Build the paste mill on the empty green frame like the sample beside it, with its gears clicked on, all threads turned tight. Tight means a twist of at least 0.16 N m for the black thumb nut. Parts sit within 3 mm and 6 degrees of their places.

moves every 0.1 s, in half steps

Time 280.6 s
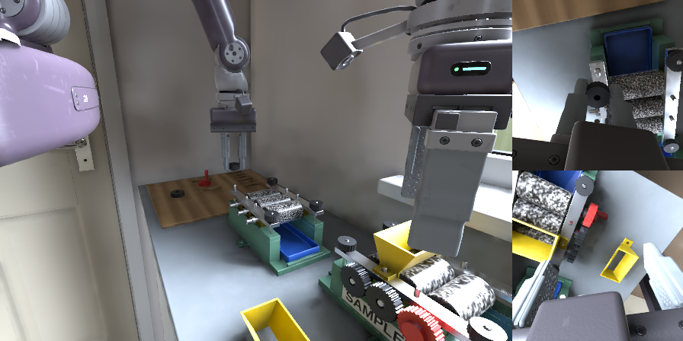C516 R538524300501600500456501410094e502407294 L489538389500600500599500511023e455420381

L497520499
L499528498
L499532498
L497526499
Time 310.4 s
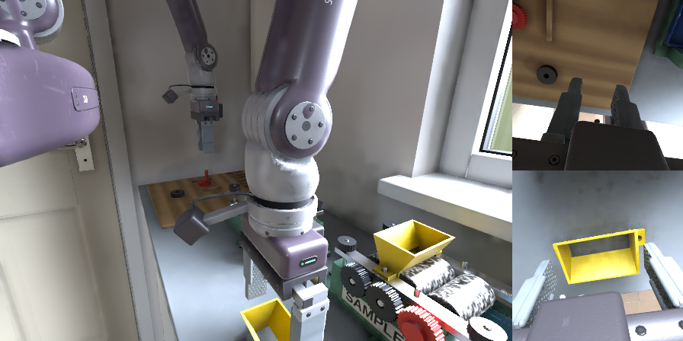C516 R507564308499600501544501410094e514436310 L468535419500600500545500411034e442416399

R499536498
R497526499
R497514499
hold
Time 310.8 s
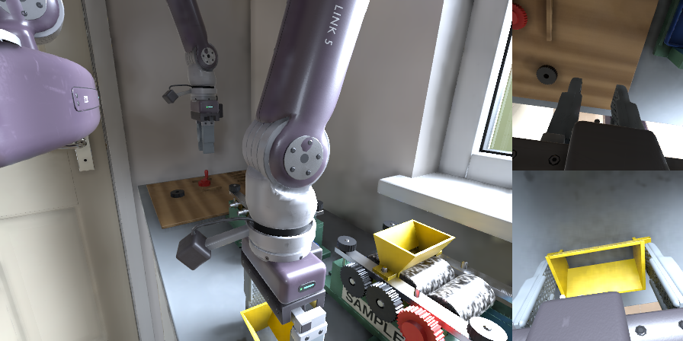C516 R507569308499600501544501410094e516443311 L468535419500600500545500411034e442416399

hold
R499498498501500497487
hold
R499498498500500500500
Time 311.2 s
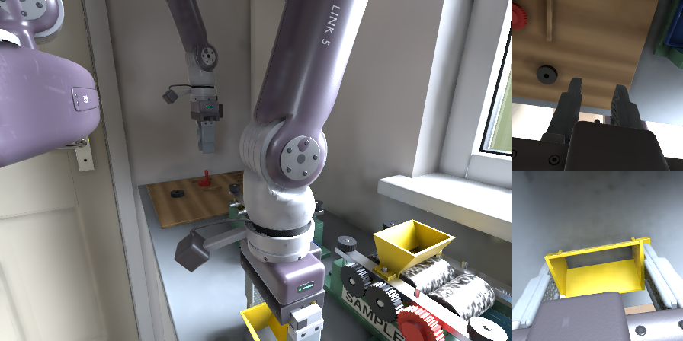C516 R507569308501600501544501410085e516443311 L468535419500600500545500411034e442416399

hold
hold
hold
R498486501
R498468501
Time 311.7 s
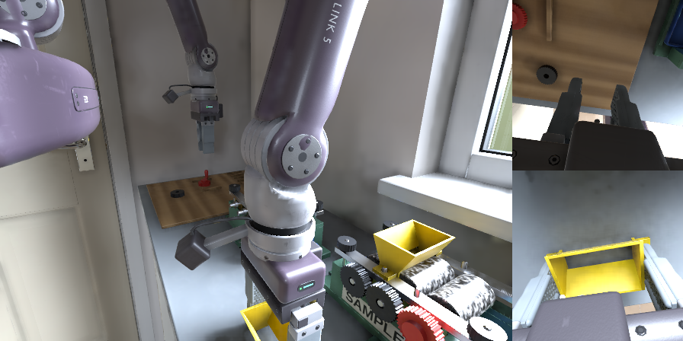C516 R507568308500600501544501410085e516442311 L468535419500600500545500411034e442416399

R497442499
R497420499
R498406504500504500500
R499406513500510500500
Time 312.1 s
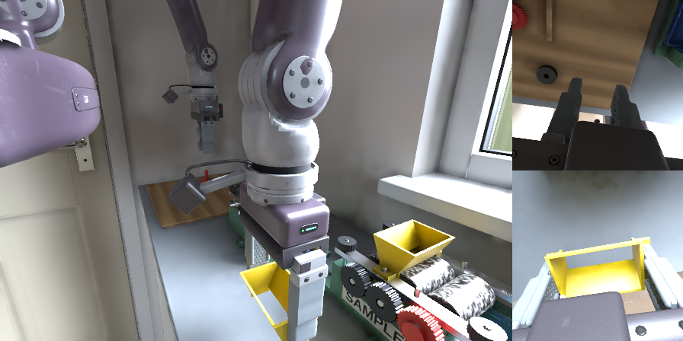C516 R507552309501600501543501410085e509425309 L468535419500600500545500411034e442416399

R499430532499520503500 L499498498
R498458549499528503500
R501480557500534500500
R500492558500536500500
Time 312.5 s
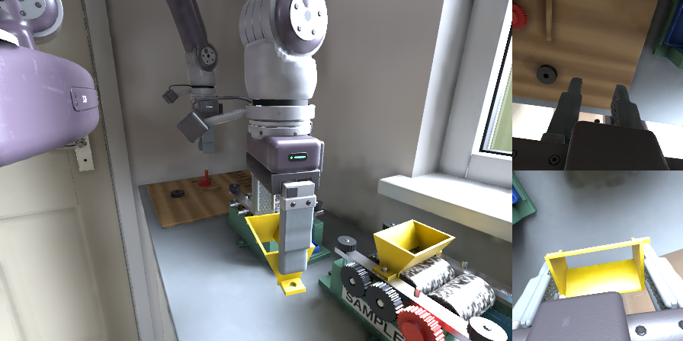C516 R507541319501600500524500403085e500414314 L468535419500600500545500411034e442416399

R498498556500536500500
R498500556500536500500
R498500556502536499500
R498498559502534499500
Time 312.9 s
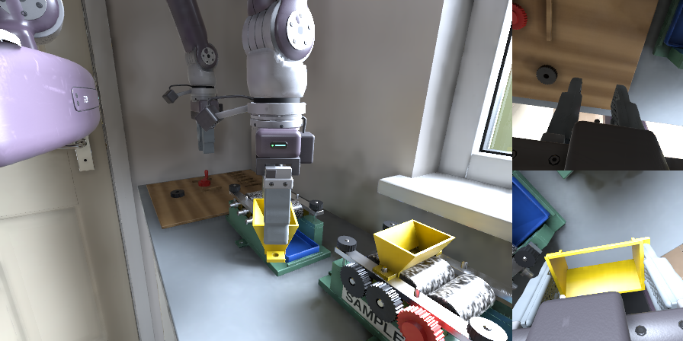C516 R507541331500600500497500400085e497415323 L468535419500600500545500411034e442416399

R499496560500534500500
R501496559500536500500
R501498559502536499500
R500498558502534499500
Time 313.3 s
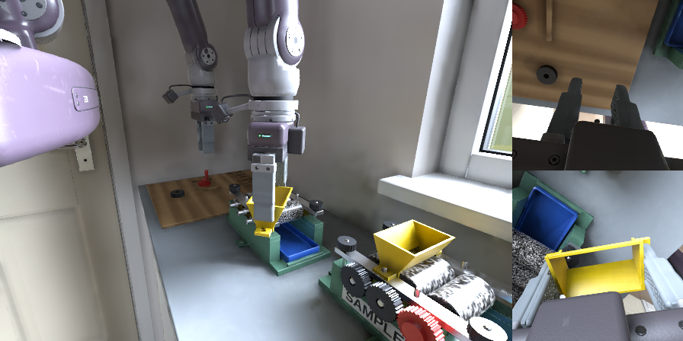C516 R507541345501600500470500405085e492416330 L468535419500600500545500411034e442416399

R498496556500534500500
R500498558500536500500
R500498558502536499500
R500498558502536499500
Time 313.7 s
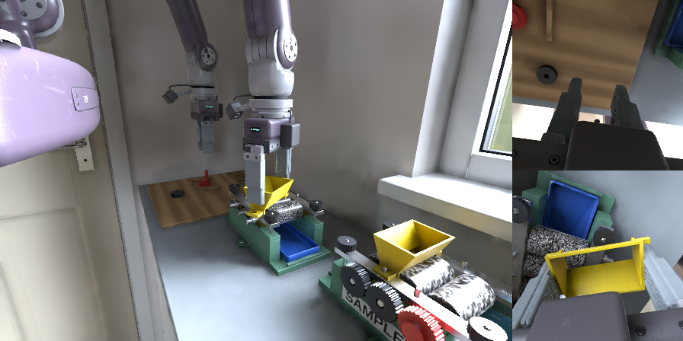C516 R507540358501600500445500416085e489419336 L468535419500600500545500411034e442416399

R500496558502536499500
R500498555500534500500
R500498555500534500500
R500496558503536501500
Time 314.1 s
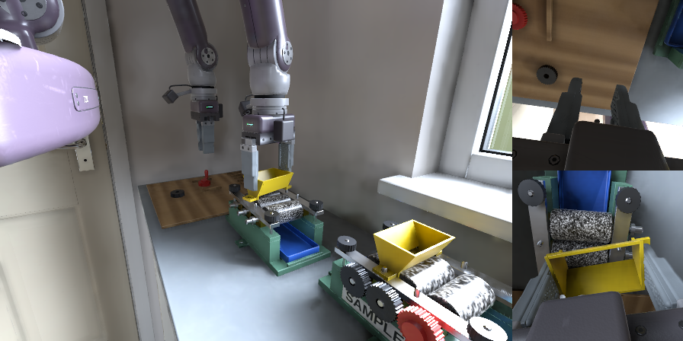C516 R507540371501600499425500434085e486423342 L468535419500600500545500411034e442416399

R500496555502534499500
R498500549502530499500
R499508532502520499500
R500514512
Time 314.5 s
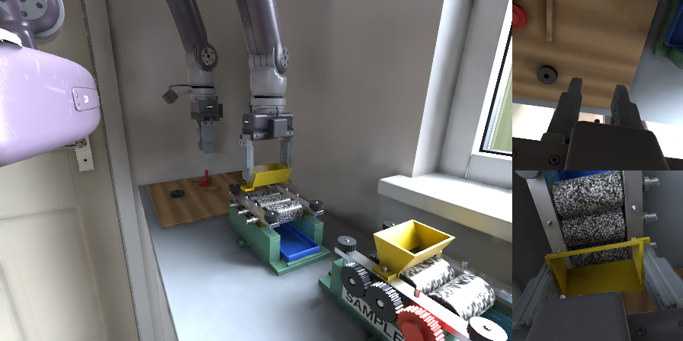C516 R507541382501600499412501452085e485427346 L468535419500600500545500411034e442416399

R500510500
hold
R498498497500500500500
hold
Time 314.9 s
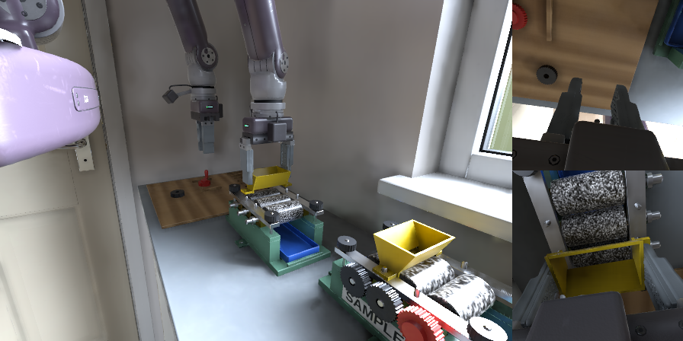C516 R507542382501600500412501453085e485429347 L468535419500600500545500411034e442416399

R501498497
R501504497
R499508496500502500500
R499512496
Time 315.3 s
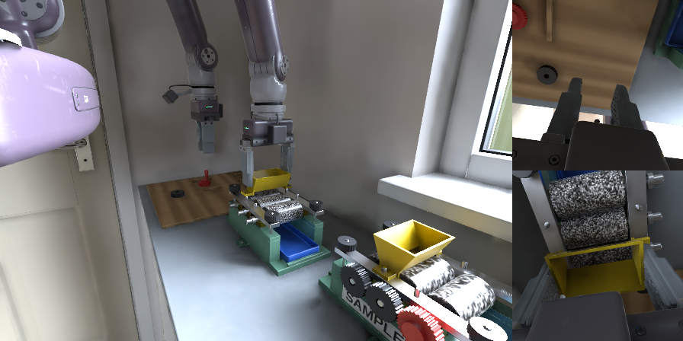C516 R507544382501600499412501453085e485429347 L468535419500600500545500411034e442416399

R499512496
R499514496
R499512498
R499506498
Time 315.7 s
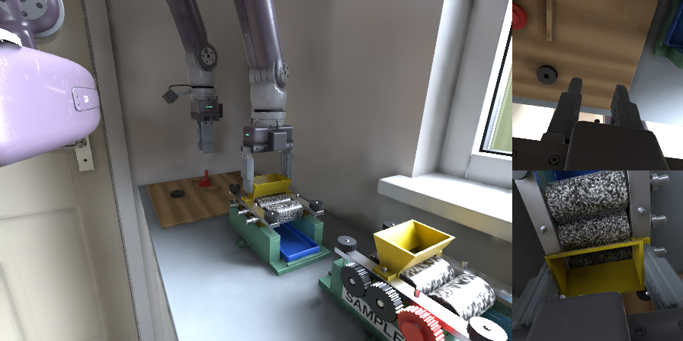C516 R507547382501600500412501453085e486432348 L468535419500600500545500411034e442416399

hold
hold
R498500497500500500510
hold
hold
